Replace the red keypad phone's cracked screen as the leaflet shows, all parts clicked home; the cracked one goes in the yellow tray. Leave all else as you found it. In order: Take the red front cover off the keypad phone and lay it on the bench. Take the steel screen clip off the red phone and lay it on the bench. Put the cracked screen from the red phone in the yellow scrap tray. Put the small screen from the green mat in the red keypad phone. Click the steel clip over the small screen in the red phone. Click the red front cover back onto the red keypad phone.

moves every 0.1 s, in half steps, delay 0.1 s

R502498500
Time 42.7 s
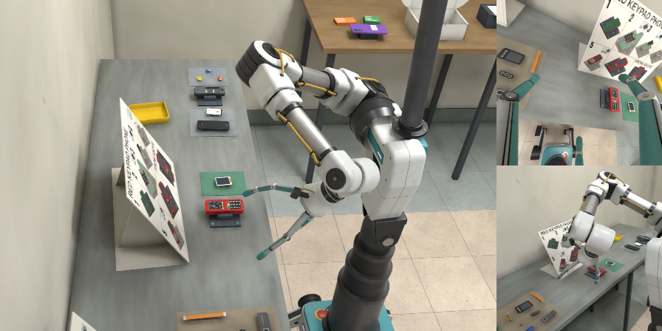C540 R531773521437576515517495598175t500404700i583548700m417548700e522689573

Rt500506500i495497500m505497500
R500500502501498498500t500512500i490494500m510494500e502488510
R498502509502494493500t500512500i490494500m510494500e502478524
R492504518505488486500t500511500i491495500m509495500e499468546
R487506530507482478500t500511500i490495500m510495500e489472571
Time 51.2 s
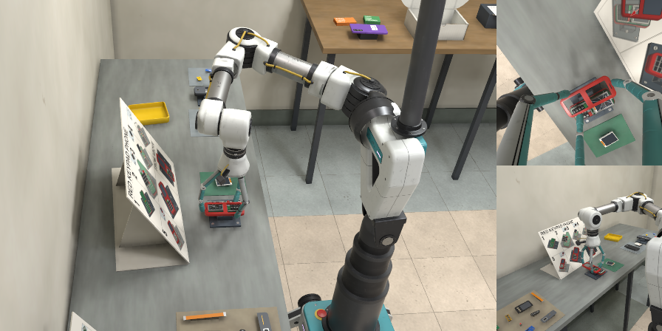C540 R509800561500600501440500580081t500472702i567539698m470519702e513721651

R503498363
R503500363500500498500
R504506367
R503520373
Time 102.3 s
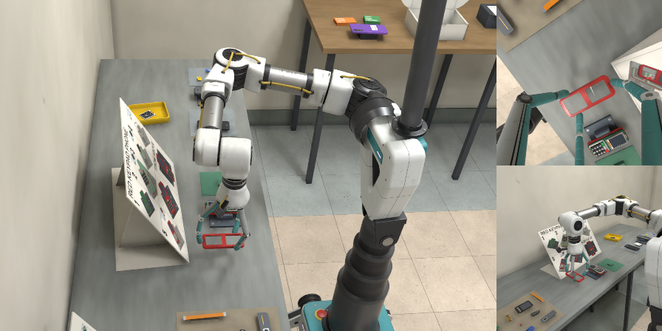C540 R509800537500600499441500580082t500469700i567539699m471518700e504723623

R504492637501500498500e540498636
R503494633
R504498623
R504504606
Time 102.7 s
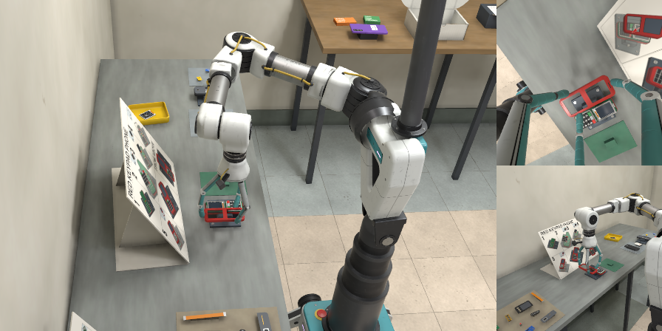C540 R509799560500600499441501580082t500469700i567539699m471518700e510722646

R502510576
R501514547504500499500
R503514522
hold
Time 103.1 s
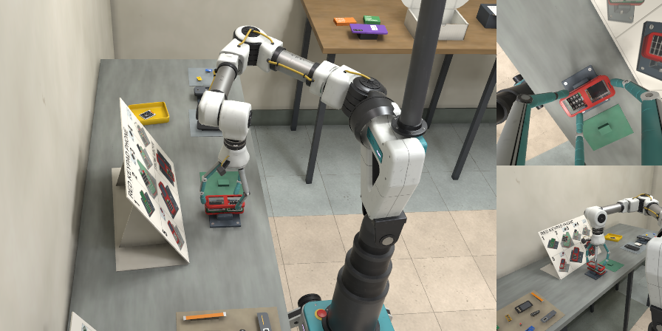C540 R509801573501600500441501580082t500469700i567539699m471518700e517724661

R502504500
hold
hold
hold
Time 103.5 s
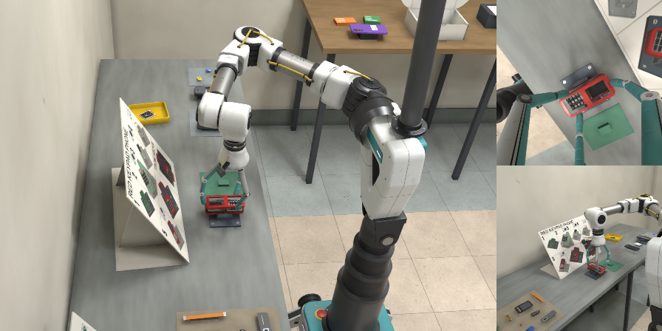C540 R509802574501600501441500580082t500469700i567539699m471518700e517725661

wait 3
R502504500
R500510498499498502500
R500514498
R501512498
R504510499
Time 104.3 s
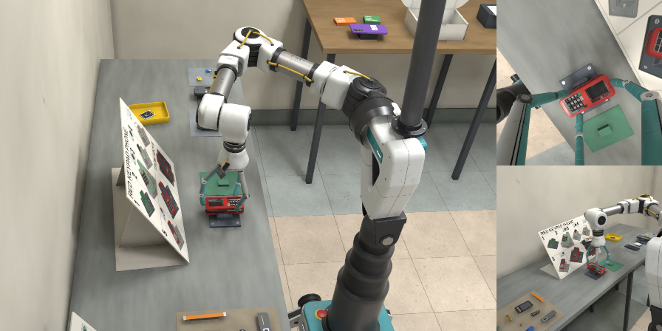C540 R509804574500600500440500580082t500469700i567539699m471518700e518726661

R504510499
R502508500
R501506498
R501504498
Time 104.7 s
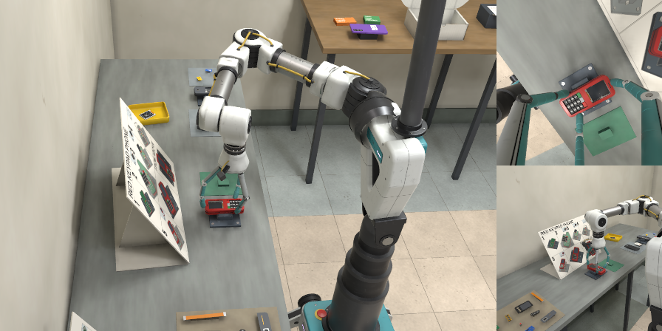C540 R509806574500600500440500580082t500469700i567539699m471518700e518727661

R501506498
hold
hold
hold
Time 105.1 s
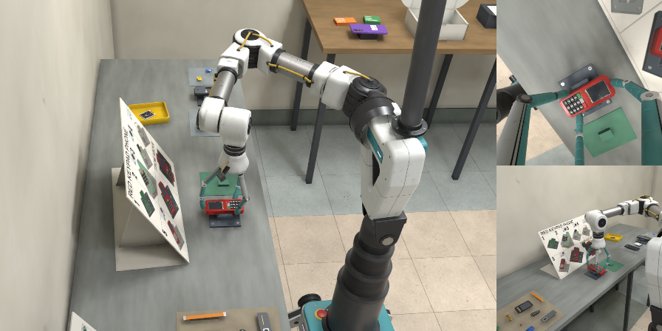C540 R509806574500600500440500580082t500470700i567539699m471518700e517727661

R502500500t500501500i498498500m507494499
R502498500i499499500m502498500
R502494500t500499500i501500500m499500500
R501492498i501501500m499501500
R501482498t500499500m498501500
R502468500t500498500i502501500m498501500
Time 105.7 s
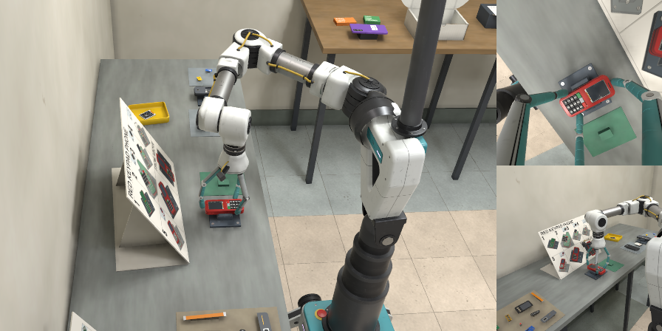C540 R509806574500600500440500580085t500467700i569540699m470519700e518727661

R501452504499500504500t500491500i504503500m492504500e512474516
R499442513498500509500t500476500i509505500m480511500
R495430528496500517500t500470500i512507501m475514500
R492422543494500526500t500471499i509505500m476513499
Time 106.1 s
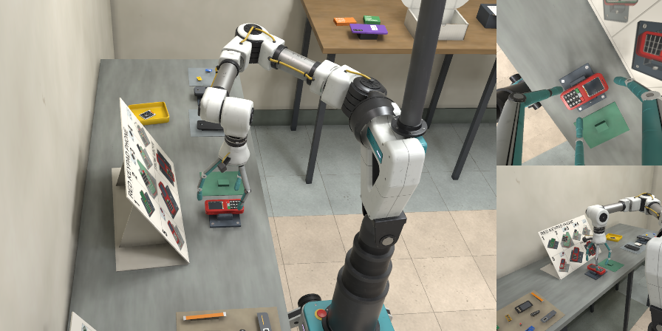C540 R508798575497600499440499580115t500449701i577544699m455527701e519723663

R489416554494500533500t500477499m480511499
R488416561493500537500t500481499m483509499
R487424557494500534500t500483499m484509499
R489436548495500530500t500484500m486508500
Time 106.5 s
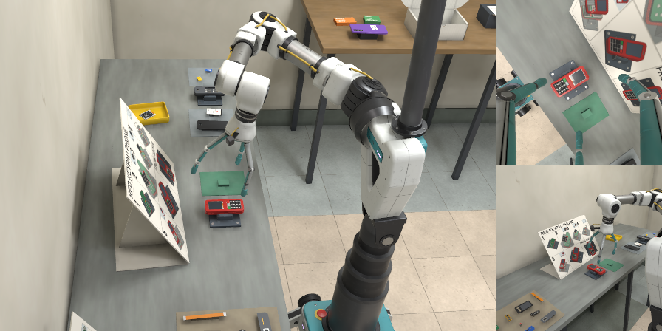C540 R505784584478597495441491580162t500416700i583548699m428542700e528718674

R492456533497500521500t500490500
R496472517
hold
hold
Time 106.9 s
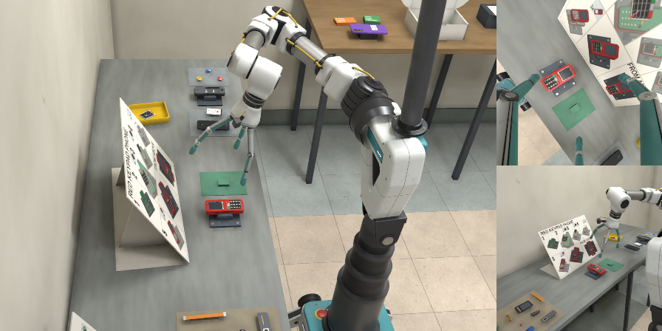C540 R502777590467594493442486580175t500404699i583548699m416548700e536717682

hold
hold
hold
hold
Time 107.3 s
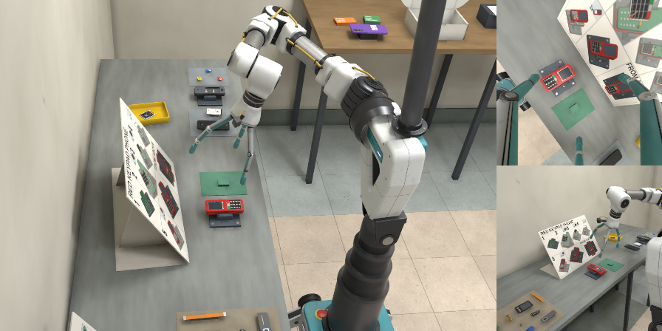C540 R502777590467594493442486580175t500404699i583548699m416548700e536717682

hold
R502498500
hold
hold
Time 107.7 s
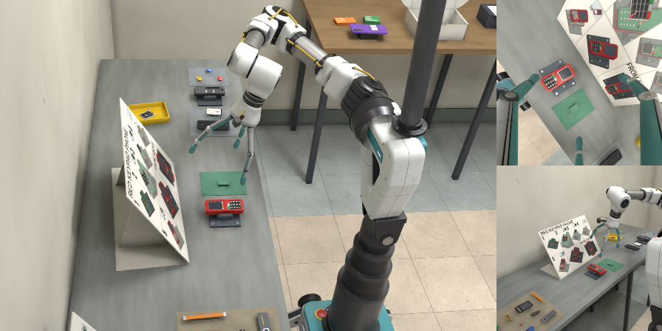C540 R502777590467594493442486580175t500404699i583548699m416548700e536717682

done
